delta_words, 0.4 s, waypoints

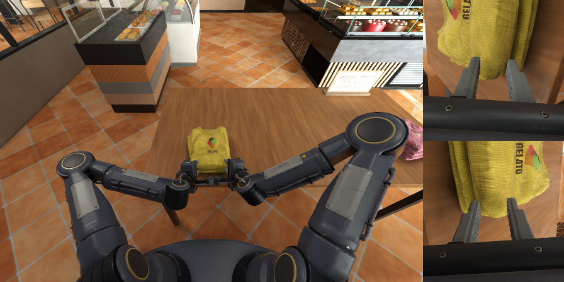R 66 612 398, -24 59 77, -2 -80 60, 31. L -65 613 390, 16 59 79, 3 80 -60, 31. Base. Head 0 49. Camera 1513, 0 75 66, 100 0 0

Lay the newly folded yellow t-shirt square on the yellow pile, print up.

R right 1 up 25 near 20 tipnear 8 tipright 1 L right 2 up 25 near 20 tipnear 8 B500500500 E501500
